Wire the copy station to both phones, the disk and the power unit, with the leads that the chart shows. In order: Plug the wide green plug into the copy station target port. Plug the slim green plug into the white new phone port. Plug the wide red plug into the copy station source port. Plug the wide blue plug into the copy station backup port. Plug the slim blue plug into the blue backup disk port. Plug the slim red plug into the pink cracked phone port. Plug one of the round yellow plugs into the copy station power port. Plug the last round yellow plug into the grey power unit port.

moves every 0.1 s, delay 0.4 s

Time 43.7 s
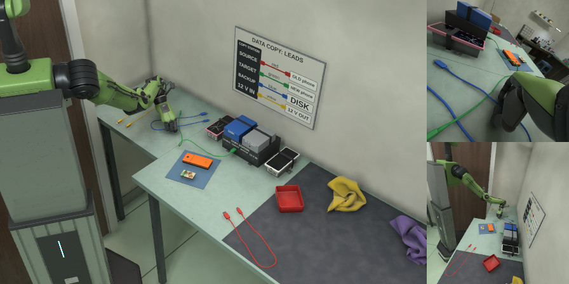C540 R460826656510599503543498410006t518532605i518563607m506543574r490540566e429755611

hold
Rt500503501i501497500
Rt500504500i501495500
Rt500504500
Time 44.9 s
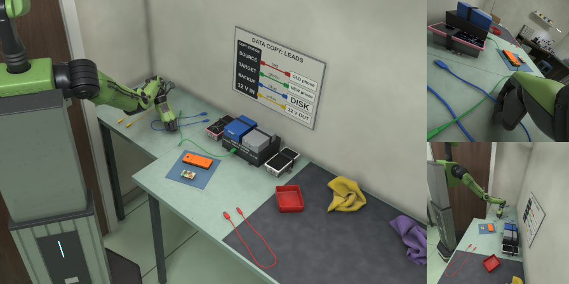C540 R460825656510599503544498410000t517537606i519554608m507543574r490540566e429755610

Rt500503498i500496497
Rt501514491i502487490m500500498r500500498
Rt503522485i504480483m500500497r500500497
Rt504524482i506478481m500500497
Rt504522484i505480483m500500497r500500497
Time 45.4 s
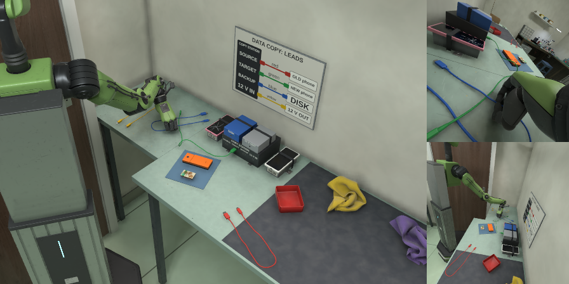C540 R460825656510599503544498410000t518538607i520551609m506543574r490540566e429755610

Rt504522484m500500497r500500497
Rm500500497
Rt503519487i504482486m500500497r500501497
R500499500t502515491i503485490m500500497
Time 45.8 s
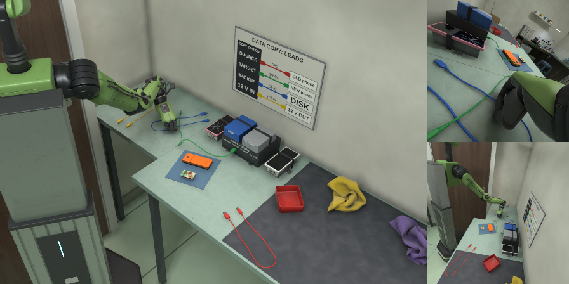C540 R460826656510599503544498410000t518541605i520549606m507544571r490540562e429755610

R503490500500498499500t502511494i502489493m500500497r500501497
R507480499501495497500m500500497r500501497
R513477496503490496500t502511494m500500497
R517479492504484495500t503514492i503487490m500501498r500501498
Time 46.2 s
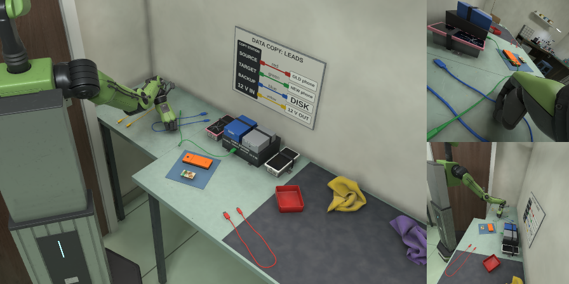C540 R460826656510599503544498410000t517541605i520549607m507544567r490541559e429755610

R514485485505481494500t503516490i503485488r500501499
R507490476505481493500t503518488i504483486m500501499
R498496466504481494500t504520486i505481484
R491498458504481495500t504522484i505480482
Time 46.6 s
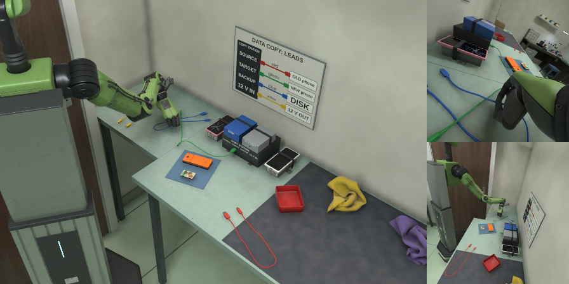C540 R465817655515599508556498417000t517540606i520549607m507544563r490542556e437759601

R486499448502482496500t505523484i506479481
R484499441500483498500
R484501438497486500500
R485504438495488501500
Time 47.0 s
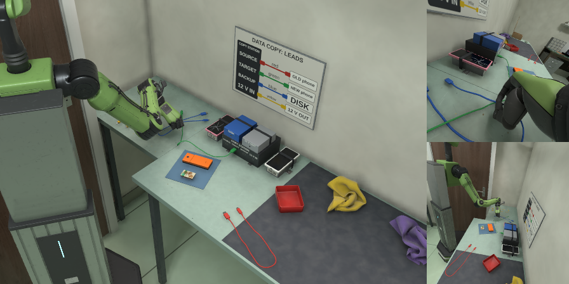C540 R465815643519596519576498435000t517541605i520549607m507545563r490543555e447764578

R485507439493491503500
R485509441492494504500
R486511447492496504500
R489512455493498505500
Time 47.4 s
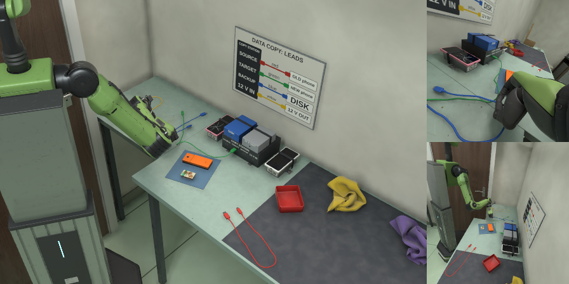C540 R459815618517596521588495453000t517541605i519549607m507545563r490543555e457761553

R492515469495500504500
R494516482497501503500t504520487i505481484
R497512492498501502500t503516490i504485488m500501499r500501499
Rt503512493i503488491m500501498
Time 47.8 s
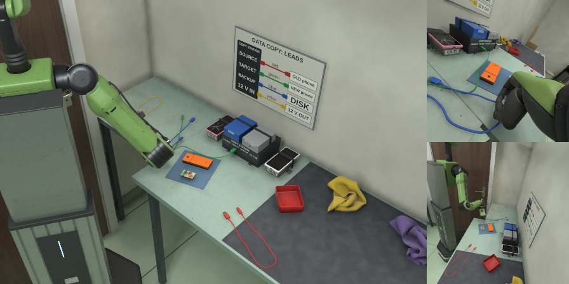C540 R454819595510599512591496460000t517541605i519549607m507545563r490543555e459756537

Rt502511494i502489492m500500499
Rr500500501
Rm500500501
Ri502489492m500500501
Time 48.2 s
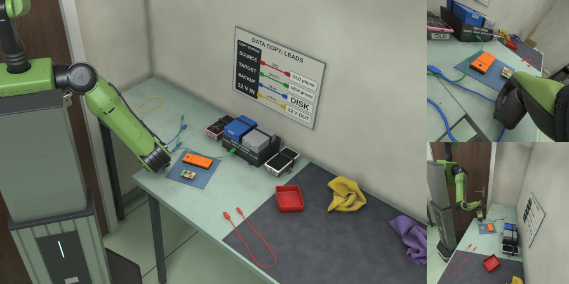C540 R453823590507599509591497459000t517541605i519549608m507546562r490544555e457756533

R499500501
hold
hold
hold
Rt502510495i502490493m500500501r500499501
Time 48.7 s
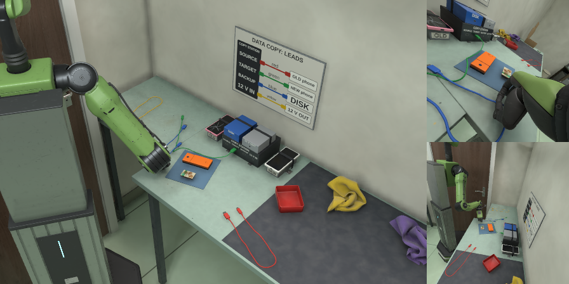C540 R452823590507599509591497459000t517541606i520549608m507545562r490544555e457757533

Rt502503497i501498496m500499505r500498504
Rt501495501i499508499m499498510r500496507
Rt501491502i498512500m499499508r500498506
Rt501490502i498512501m500500506r500499506
Rr500500504
Rt500498499i500502500m500500502r500500503
Rt500501500i500499500m500500502
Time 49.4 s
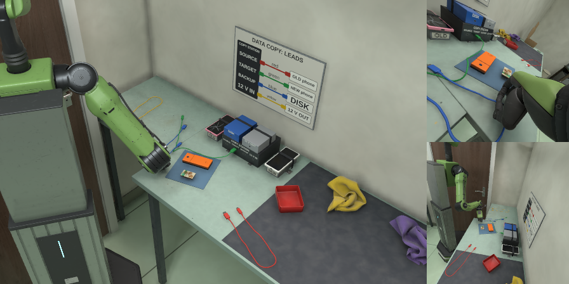C540 R452823590507599508591497459000t517538605i520554607m506544569r490541561e456757533

hold
hold
hold
R501487507501498498500t500498500i500502500
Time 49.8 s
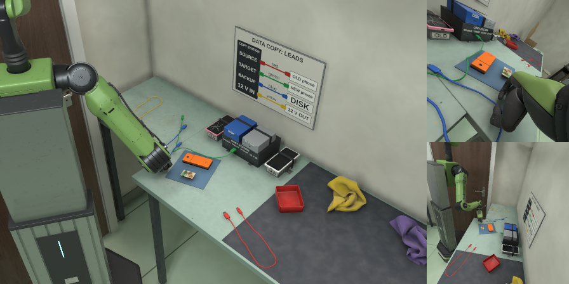C540 R452823590507599508591497459006t518532607i518562608m506544574r490540566e456757533

R503474517502497496500
R506474535503495495500
R510482549503493496500
R512485559503492497500
R513483560503491497500
R512479559504492497500
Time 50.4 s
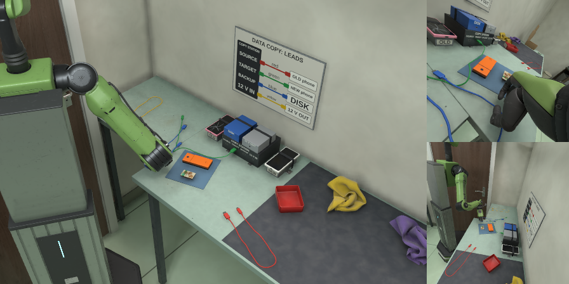C540 R453817595510599511592495461008t518531607i518564608m506544574r490540566e459756539

R512476557504492497500
R512474556504492497500
R512474554504493497500
R511476547504494498500
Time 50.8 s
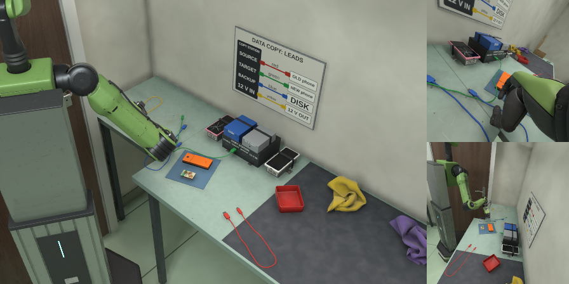C540 R458810619513598516596492472008t518530607i518564608m506544574r490540566e460758555

R509480538503495498500
R506487522502497499500
hold
hold
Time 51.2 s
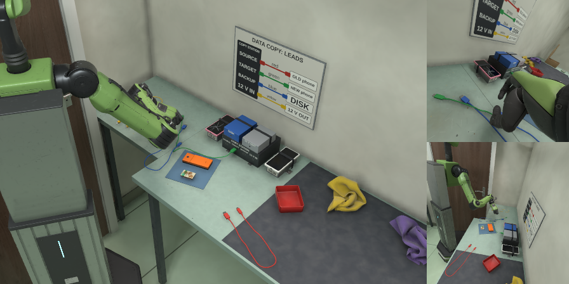C540 R463800642514596522598490481008t518530607i518564608m506544574r490540566e460756569

hold
hold
hold
R500505500e501505499
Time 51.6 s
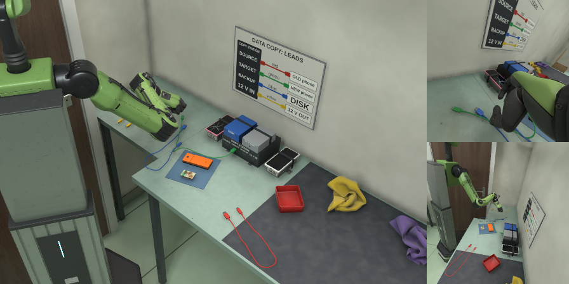C540 R465795650514596525598489485008t518530607i518564608m506544574r490540566e460755573

R500513500e501513499
R500521500e500520499
R499526500e499523499
R499528500e499524498
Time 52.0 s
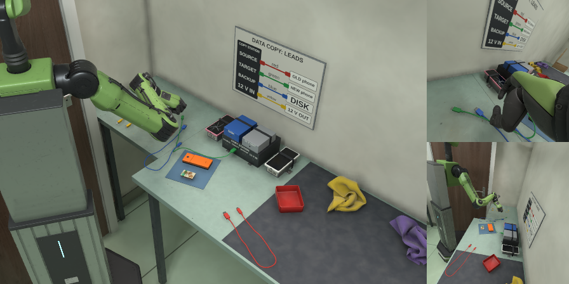C540 R465796650514596525598489485008t518530607i518564608m506544574r490540566e460756573

R499525500e500524499
R499519500e501522501
R499510501e501514501
hold
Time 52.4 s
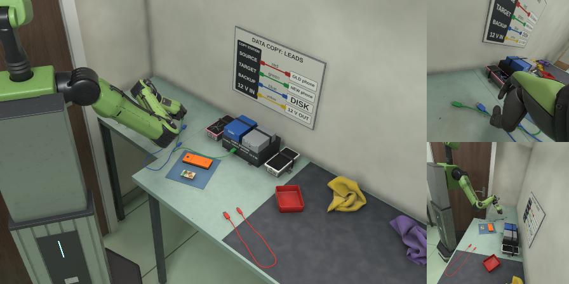C540 R465806650514596525598490485008t518530607i518564608m506544574r490540566e460765573

R500499500
hold
hold
R504503516497498501500
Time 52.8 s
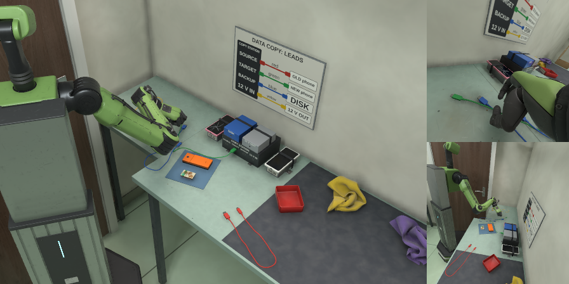C540 R465811650514596525598489485008t518530607i518564608m506544574r490540566e460771573

R509506532494497503500
R511511540493497505500
R512514539493496505500
R511515530494496505500
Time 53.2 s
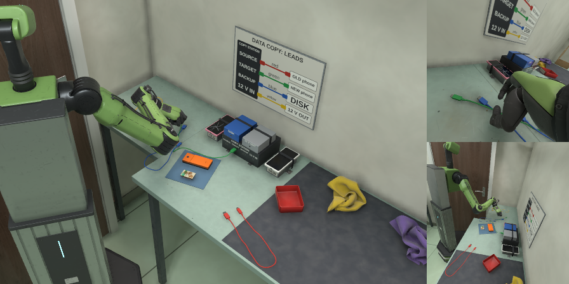C540 R465812652514596524598490486008t518530607i518564608m506544574r490540566e459772575

R509514520495497504500
R504510510
hold
hold
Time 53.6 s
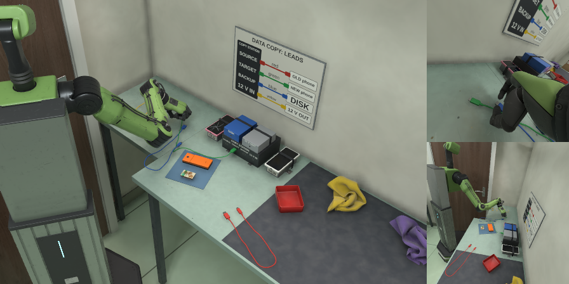C540 R470817667506599514600495491008t518530607i518564608m506544574r490540566e452773588

hold
hold
hold
R500501501500500500500
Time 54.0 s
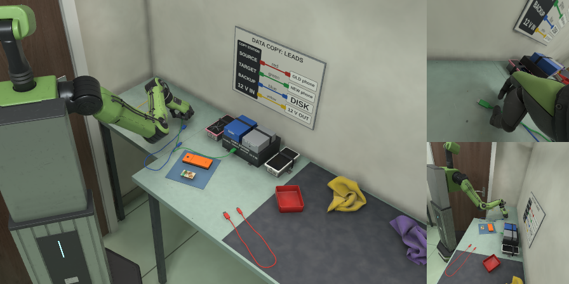C540 R471820669503599512600497493008t518530607i518564608m506544574r490540566e450773591

R500503502
R499504502501499501500
R499505502
R499505502501498501500
R499505503
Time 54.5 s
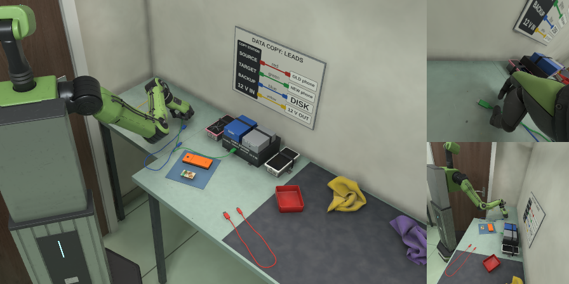C540 R471820670503599512600498493008t518530607i518564608m506544574r490540566e449773591

R498505503500499501500
R499506502500499501500
R500506500
R500506499501499500500
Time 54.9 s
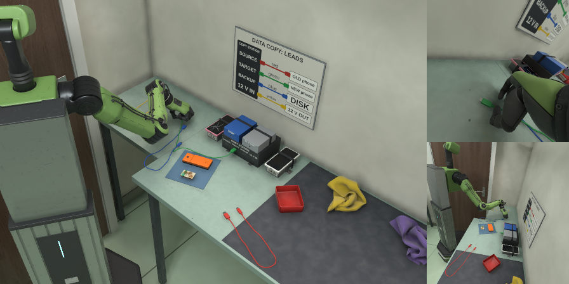C540 R470822671502599513600499495008t518530607i518564608m506544574r490540566e449773591

R500506500
R500506500500499500500
R500505500
R500500500500500500500
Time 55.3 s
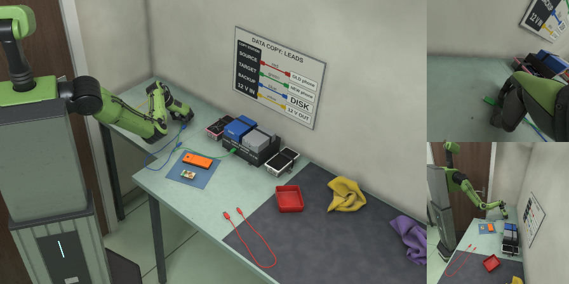C540 R470825671501599514600500496008t518530607i518564608m506544574r490540566e448774591

hold
Ri499499500
hold
hold
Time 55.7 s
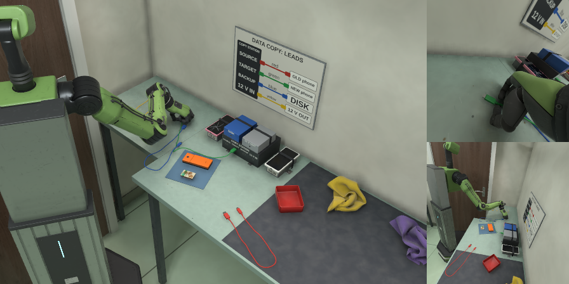C540 R470826671500599514600500497008t518531606i518564608m506544574r490540566e448774590

R500500500
Rt500505500i501495500
hold
Ri501495500
Ri500495500
Ri500495500
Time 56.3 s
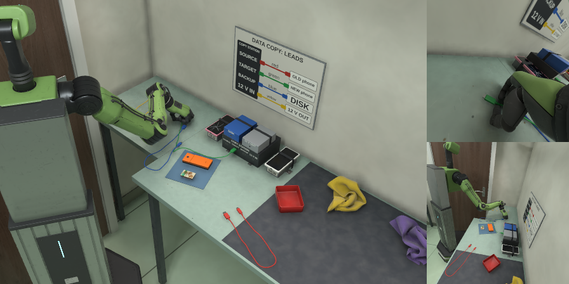C540 R470825671501599514600500497008t518530606i518563608m506544574r490540566e448774590

Rt499501500i500495500
R500501500t500502500i501495500
Rt500503500
Rt500503500
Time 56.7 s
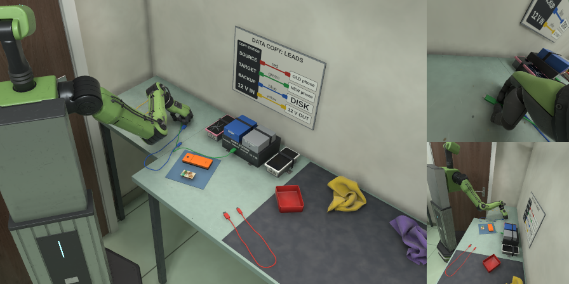C540 R470825671501599514600500497000t518535606i518557608m506544574r490540566e448774590

Rt500503498i500496498m500500499
R500501500t500504498i500495497m500500498r500500499
Ri501495497r500500498
Rm500500498
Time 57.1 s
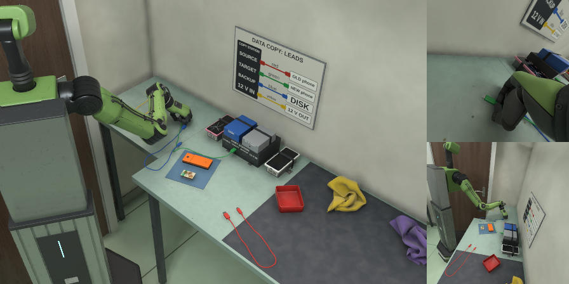C540 R470825671501599514600500497000t518537607i519553608m507544574r490540566e448774590

hold
hold
R500486499499500498500
R500471496499500496500
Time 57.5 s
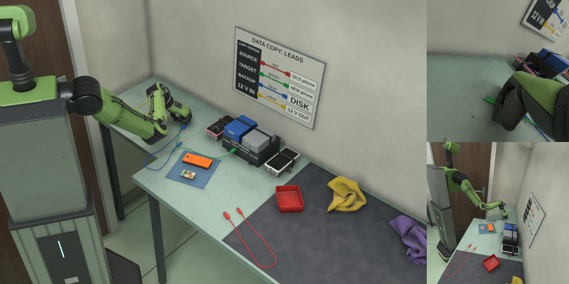C540 R470826671500599514600500497000t518537606i519552608m507544573r490540564e448774590

R500458489497500494500m500500499r500500499
R499457480495500493500t501505497i501495497
R499463473493499492500t501506497i501494497r500500498
R500474471493498492500m500500499
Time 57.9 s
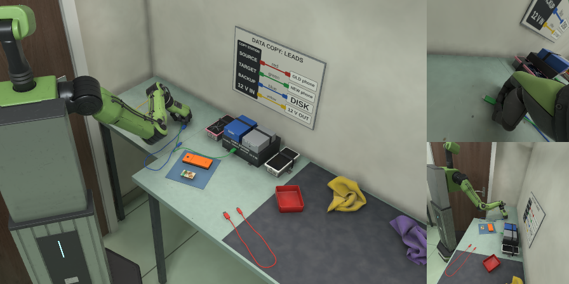C540 R470822671502599514600498497000t517537606i520552608m507544572r490540564e450773590

R500486480495498495500t501507496i501493496
Rt501508496i501492495m500500499r500501499
Rm500500499
Rt501509495i500491495m500500498r500501498
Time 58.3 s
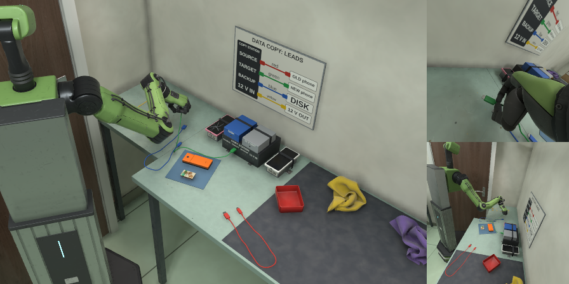C540 R470806662512599507599488498000t518537606i520552608m507544571r490540562e457769586

Rt501510495i501491494m500500497r500501497
Rt501511494i502490493m500500497
Rm500500497r500501497
Rm500500497
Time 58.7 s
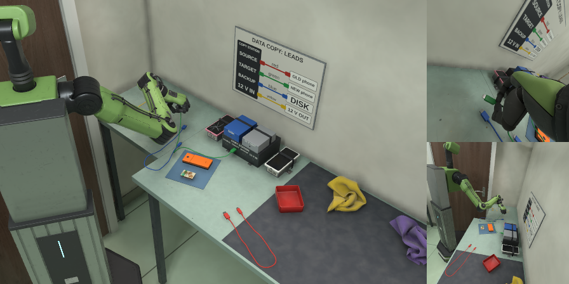C540 R470804659515599504599485500000t517537606i519551608m507544569r490541561e458769585

hold
hold
Rm500501498r500501499
B500500494
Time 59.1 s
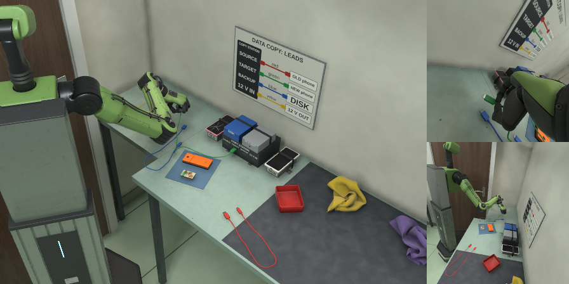C540 R470804659515599504599485500000t517537606i520551608m507544566r490542558e458769585

B500500483
B500500468
R501500499 B500500455
R501500499500501500500 B500500444
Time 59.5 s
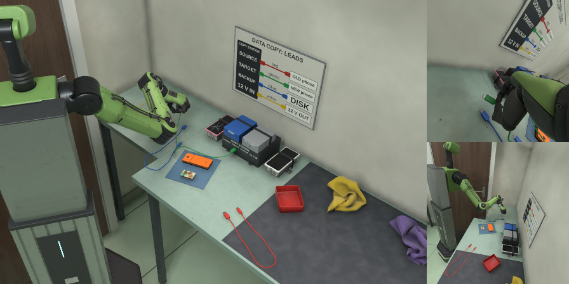C540 R471804658515599504599485500000t517537606i520551608m507545563r490543556e458769585

R501500499 B500500434
B500500427
R500500499 B500500423
B500500421
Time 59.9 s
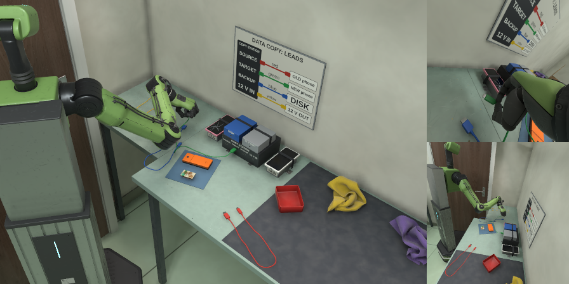C540 R485804645516599502598485488000t517537606i520551608m507545563r490544556e464769574

B500500421
B500500423
B500500428
B500500437
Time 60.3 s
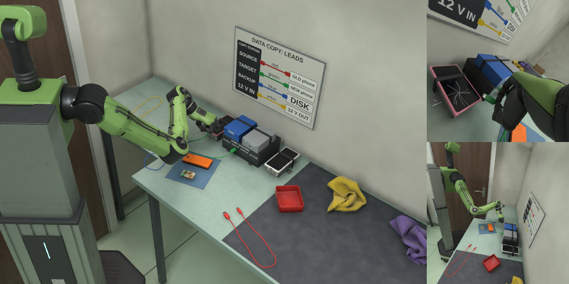C540 R508804616516599499593485466000t517537606i520551608m507545563r490544556e471769552

B500500446
B500500458
B500500471
R500499501 B500500485
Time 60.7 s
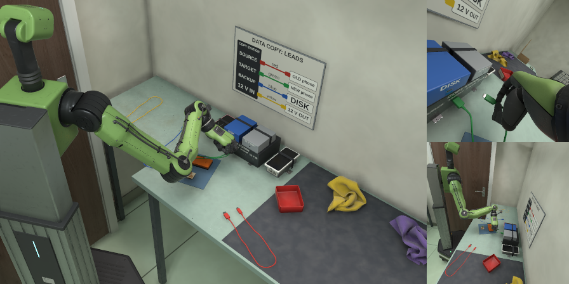C540 R523804585515599495584485448000t517537606i520551608m507545563r490544556e474769529

R499499502500499500500
hold
hold
hold
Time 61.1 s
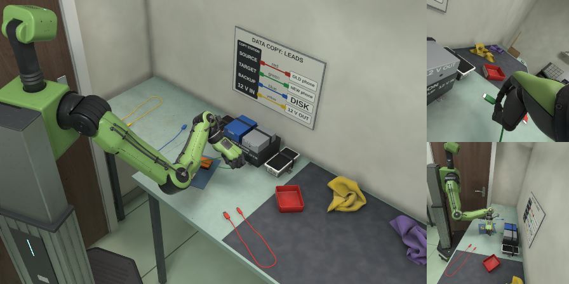C540 R528804570515599494579485440000t517537606i520551608m507545563r490544556e474769519

hold
hold
R513503501500503501500
R527507501500506503500
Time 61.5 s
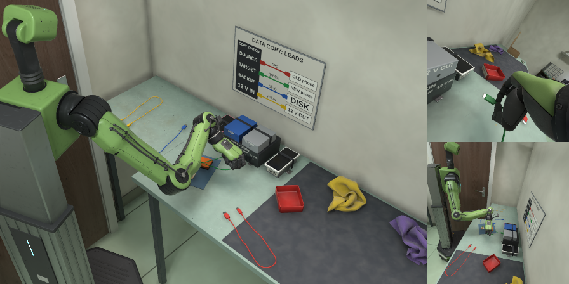C540 R528804571515599494579485441000t517537606i520551608m507545563r490544556e474769519

R538510500500508505500
R542512497500508505500t502513493i502488492
R539514495501508505500t502515491i502486490
R532516493502507505500t503517490i503484488
R523516493502505504500t503519488i504483486
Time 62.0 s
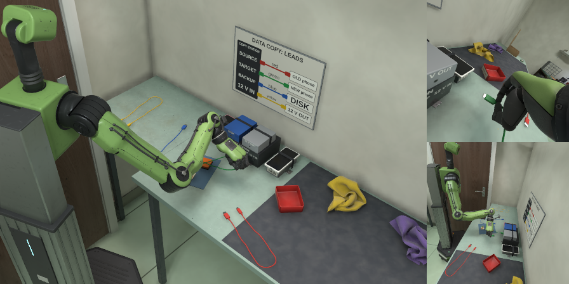C540 R535806571511599493576487437000t517537606i520551608m507545563r490544556e475768526

R515514494502503503500t503521486i504481484
R507508497i505480483
R502502499t503520487i504481485
Rt502516491i503485489m500500499r500500499
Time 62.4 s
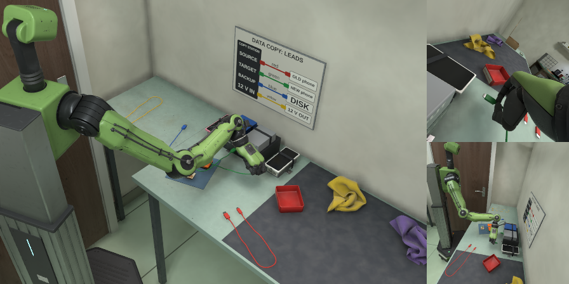C540 R549812569502600494570494429000t517538606i519551608m507545563r490544556e479763537

Rt502511494i502489492
Ri502489493
hold
Rm500500501
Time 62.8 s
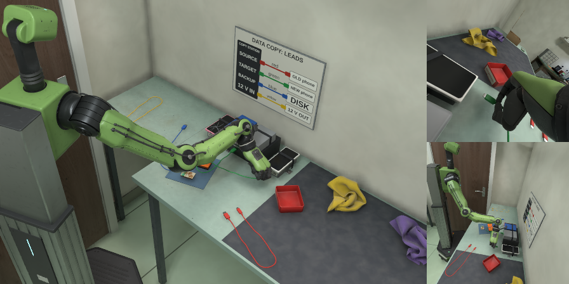C540 R552815568500600495569496427000t517538606i519551609m507545562r490544556e479763538

hold
hold
hold
hold
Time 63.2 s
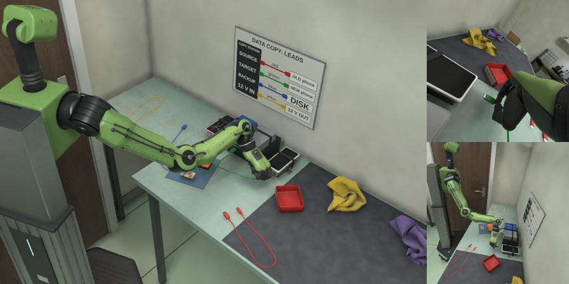C540 R552815568501600495569496427000t517538607i519551609m507545562r490544555e479763538

R501499500
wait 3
R500500500500499500500
R502500502501498499500
R504500503501497498500
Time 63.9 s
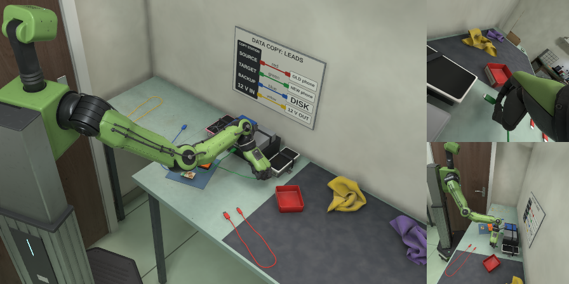C540 R552815568501600495569496427000t517538607i519551609m507545563r490544555e479762538

R504500503501496498500
R504500504501496498500
R504500504501496499500
R504500504501497499500
R505500505502498500500
